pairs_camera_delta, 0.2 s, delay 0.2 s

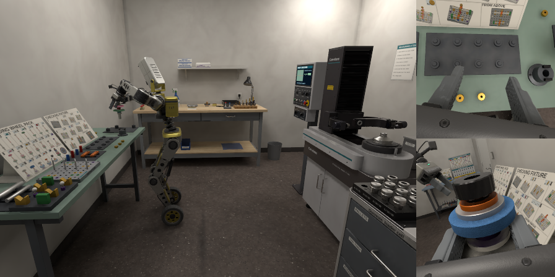R -828 -351 2057, -16 27 -95, -99 -4 15, 51. L -735 -246 1745, -56 76 32, 18 -27 95, 58. Base. Camera 501, 0 -96 -27

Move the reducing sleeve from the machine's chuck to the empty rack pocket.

R: position x=-42 y=-54 z=+69 rotation rx=-0.2 ry=+15.9 rz=+4.8 grip=-10 | L: position x=+1 y=+0 z=+0 rotation rx=+0.0 ry=+0.0 rz=+0.1 | base forward=+0 left=+0 turn_left=+0.0
